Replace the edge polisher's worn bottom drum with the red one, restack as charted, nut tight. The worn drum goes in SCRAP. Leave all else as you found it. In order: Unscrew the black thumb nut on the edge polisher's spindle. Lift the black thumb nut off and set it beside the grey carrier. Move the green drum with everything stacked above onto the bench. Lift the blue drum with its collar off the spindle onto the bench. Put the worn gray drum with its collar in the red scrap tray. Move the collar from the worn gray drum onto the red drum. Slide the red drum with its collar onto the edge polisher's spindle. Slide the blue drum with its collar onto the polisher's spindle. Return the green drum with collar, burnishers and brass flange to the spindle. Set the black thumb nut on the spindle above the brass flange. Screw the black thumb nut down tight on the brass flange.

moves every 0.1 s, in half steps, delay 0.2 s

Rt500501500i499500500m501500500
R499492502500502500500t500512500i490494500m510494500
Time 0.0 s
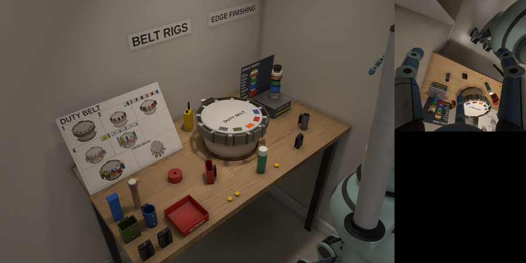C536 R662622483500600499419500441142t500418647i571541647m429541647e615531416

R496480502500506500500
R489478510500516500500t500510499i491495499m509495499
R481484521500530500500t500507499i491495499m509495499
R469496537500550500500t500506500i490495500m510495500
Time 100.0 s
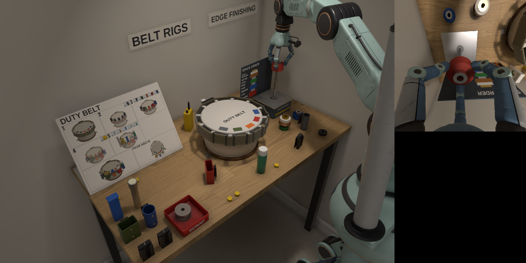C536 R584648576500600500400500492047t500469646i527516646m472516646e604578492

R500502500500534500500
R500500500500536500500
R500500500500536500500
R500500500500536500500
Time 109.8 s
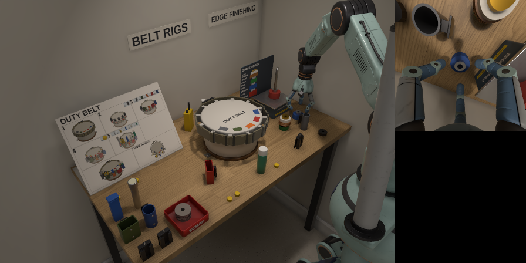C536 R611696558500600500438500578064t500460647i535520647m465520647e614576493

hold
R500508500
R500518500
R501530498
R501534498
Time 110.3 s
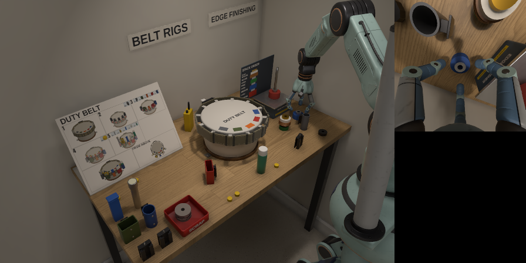C536 R611698558500600500438500578064t500460647i535520647m465520647e614577494

R500530500
R500522500
R500512500
hold
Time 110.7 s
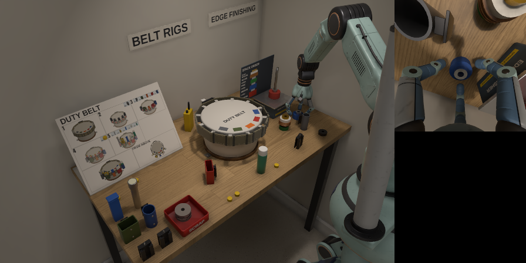C536 R611704557500600500438500578064t500460647i535520647m465520647e614581496

hold
Rt500506500i496497500m504497500
hold
Rt500506500i495497500m504497500
Rt500506500i495497500m505498500
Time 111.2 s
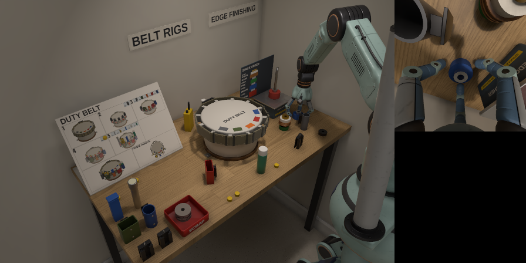C536 R611705557500600500438500578060t500463647i533519647m467519647e614581496

Rt500506500i495497500m505498500
Rt500506500i495497500m505498500
Rt500506500i495497500m504497500
Rt500503499i497498499m503498499
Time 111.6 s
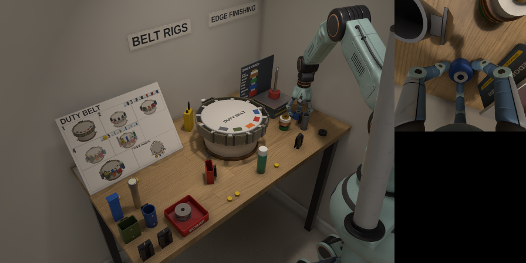C536 R611705557500600500438500578047t500470647i528516647m472516647e614581496

Rt500507497i490495496m509494496
Rt500512495i484491493m515491494
R500498500t500514494i483490492m517490492
R500490500m517491493
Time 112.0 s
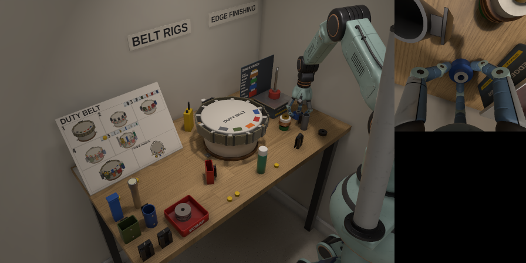C536 R611705557500600500438500578043t500473646i526515646m473515646e614581496

R500480500t500513495
R500466500
R500452500
R500440500
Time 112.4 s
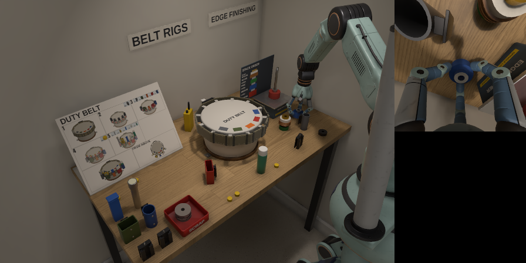C536 R611700557500600500438500578042t500473646i526515646m474515646e614578494

R500430500
R498422503500498500500
R495418504500496500500
R493420505500492500500
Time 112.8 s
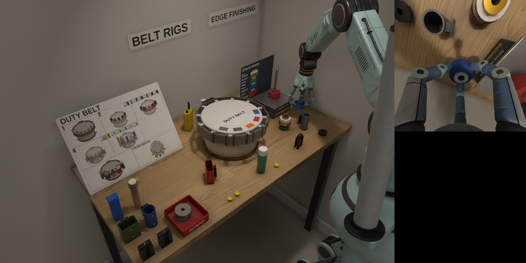C536 R610685558500600500437500578042t500473646i526515646m474515646e614570489

R489418507498486499500
R483420513498482499500
R479424516499478502500
R476432518499472502500
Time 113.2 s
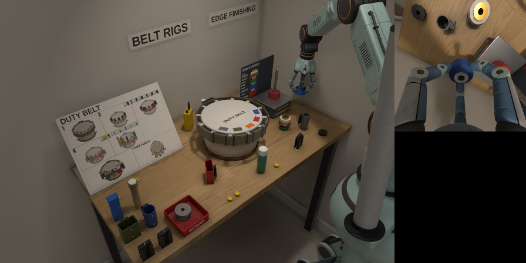C536 R608667559500600500430500572042t500473646i526515646m474515646e614563484

R472442521500470500500
R468450523500466500500
R468456523500464500500
R465460524500464500500
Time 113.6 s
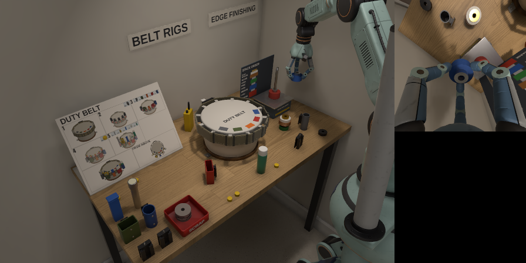C536 R602654564500600500416500554042t500473646i526515646m474515646e612563483

R464460525500462500500
R465460524500462500500
R465460524500464500500
R465460524502464501500
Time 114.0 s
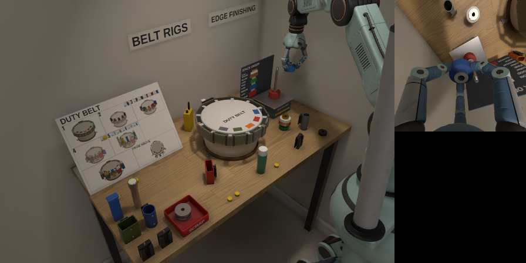C536 R595645569500600499404500528042t500473646i526515646m474515646e609567486

R468464523502464501500i483491493m517492493
R473474519500470500500
R479488516500476500500
R484502512500482500500
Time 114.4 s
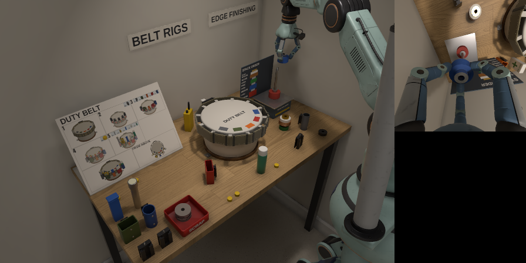C536 R588637574500600500400500502042t500473646i526515646m474516646e606573489

R488514509500488500500
R491528507500492500500
R495538504500494500500
R497532501
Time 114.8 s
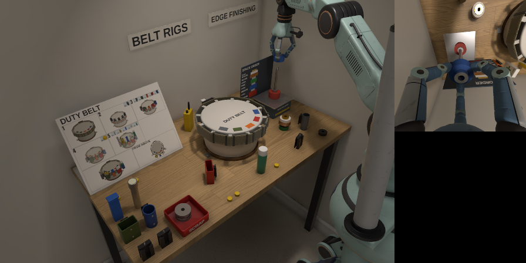C536 R585640576500600499400500491042t500473646i526515646m474516646e605578492

R497522501
R500510500502500501500
R500504500
hold
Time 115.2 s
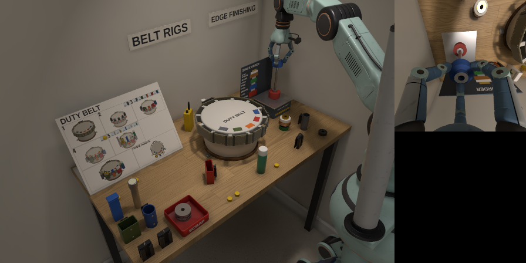C536 R584645576500600500401500490042t500473646i526515646m474516646e604578492

hold
R500500500
R503504499
R503508499
R503510499t500512496i482492493
R502512501
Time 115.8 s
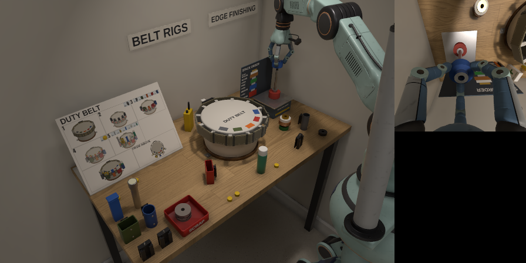C536 R585646576500600500400500490042t500473646i526515646m474516646e604578492

R500512500
R500510500
R500508500500504500500
R500506500500510500500
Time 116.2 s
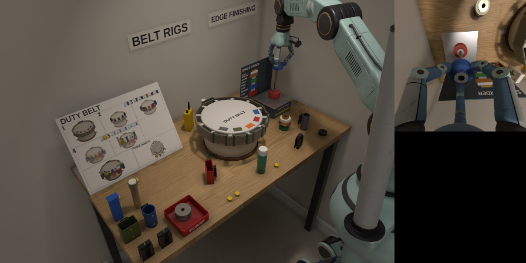C536 R585649576500600500400500490042t500473646i526515646m474515646e604578492

R500504500500520500500
R500502500500528500500
R499502497500534500500
R499502497500536500500
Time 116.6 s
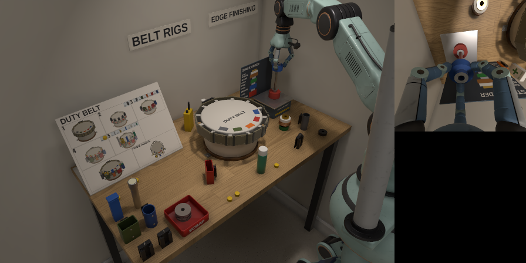C536 R585650576500600500400500504042t500473646i526515646m474515646e604579492

R500500500500536500500
R500500500500536500500
R500500500500536500500
R498500499500536500500
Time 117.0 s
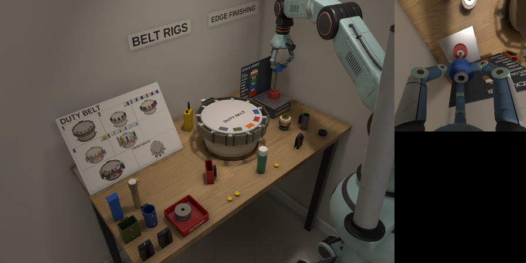C536 R585650576500600500404500528042t500473646i526515646m474515646e604578492

R498502499499536502500
R500502500499536502500m518492493
R500502500500536500500
R500500500500536500500
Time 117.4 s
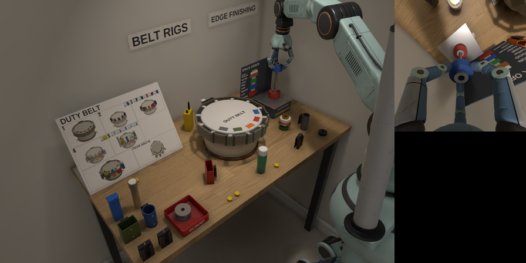C536 R585650576499600500415500553042t500473646i526515646m474515646e604578492

R498500499500534500500
R498502499500532500500
R500502500500522500500
R500502500
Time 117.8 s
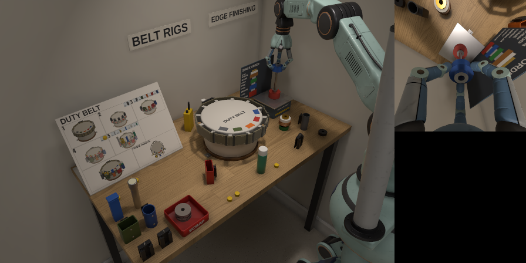C536 R584651576500600500433500574042t500473646i526515646m474516646e604578492

hold
hold
hold
R500506500
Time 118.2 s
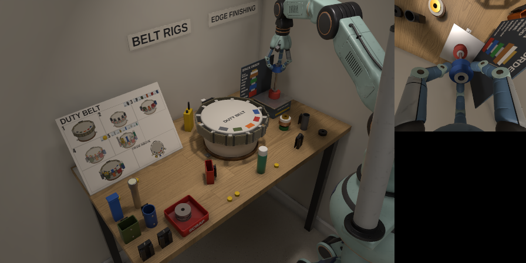C536 R584651576500600500438500578042t500473646i526515646m474516646e604578492

R500512500
R500514500
R500514500
R500516500
R500518500
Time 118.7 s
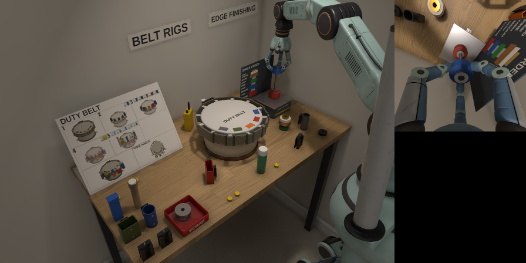C536 R584654576500600500438500578042t500473646i526515646m474516646e604578492

R500526500
R500538500
R500550500
R500558500m518493493
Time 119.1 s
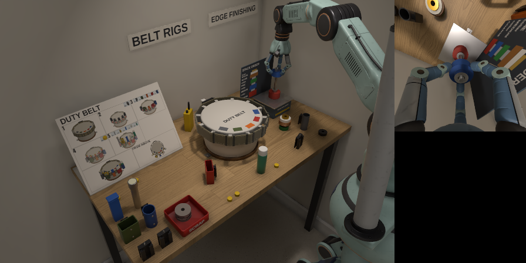C536 R585659576500600500437500578042t500473646i526515646m474516646e604580493

R500556500
R500548500
R500536500
R500522500
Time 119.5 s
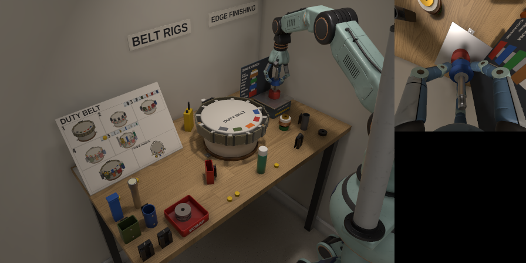C536 R585671576500600500437500578042t500473646i526515646m474516646e603584495

R500510500
hold
hold
R500502500t500509497i486494495m514494495
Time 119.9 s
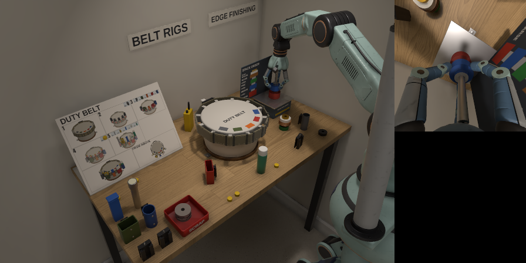C536 R585675576500600500437500578042t500473646i526515646m474516646e603585495

Rt500503499i495498499m505498499
Rt500499500i501500500m499501500
Rt500497500i503501500m497502500
Rt500495500i504502500m496502500
Rt500486500i510506500m490505500
Rt500489500i507504500m493503500
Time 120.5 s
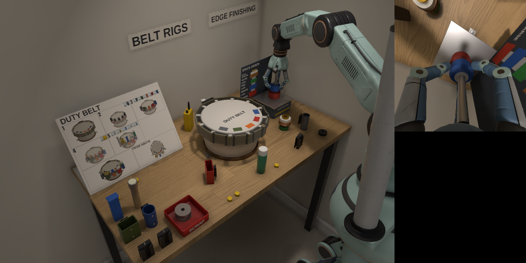C536 R585675576500600500437500578049t500470646i529516647m471518646e603585496

hold
Rm499500500
hold
R500498500
R500486500
R500472500
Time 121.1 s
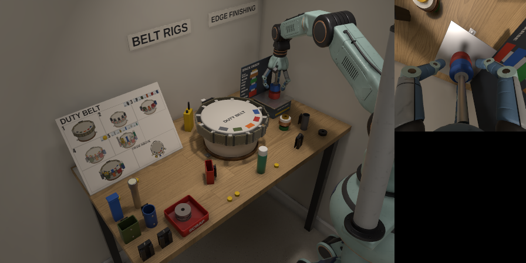C536 R585675576500600500437500578066t500459647i536520647m465521646e603585495

R500448500
R500426500
R500410500
R500406500
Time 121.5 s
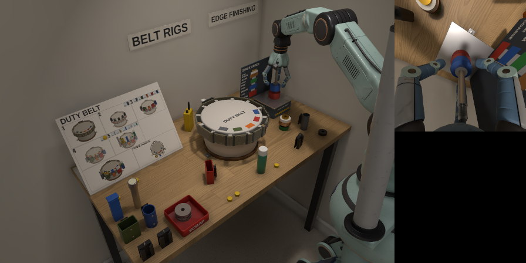C536 R584666576500600500437499578066t500459647i536520647m465521646e604581493

R499414497
R500428496
R503452488
R502476476
